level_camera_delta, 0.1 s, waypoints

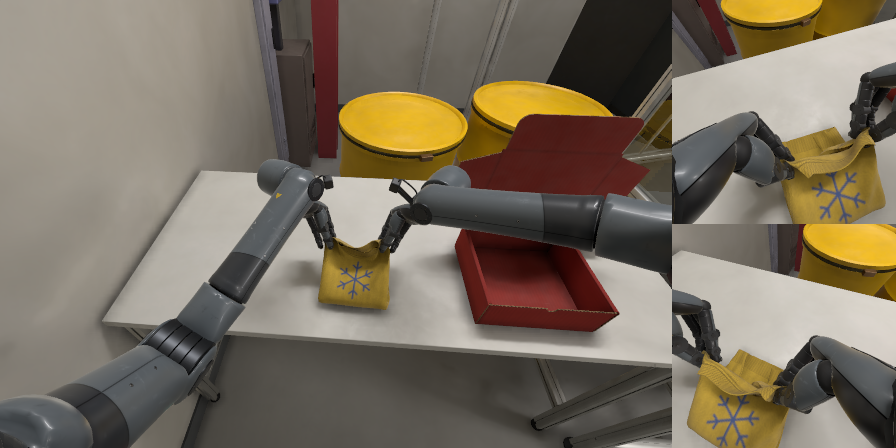R 116 556 473, -46 81 -36, 8 44 90, 0, tips 15 34 125, 24 49 124, 6 51 125, -13 48 121. L -14 560 485, 38 81 -45, -9 -45 -89, 0, tips 15 -36 125, 24 -50 125, 6 -51 126, -13 -47 121. Base. Head 7 46. Camera 669, 0 72 70, 100 0 0

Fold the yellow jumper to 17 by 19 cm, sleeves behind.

R502524520489499499500t503521493i499491496m500494497r500501500 L503524520489501503500t503479493i499510496m500506497r500499500 B500500500 E498500
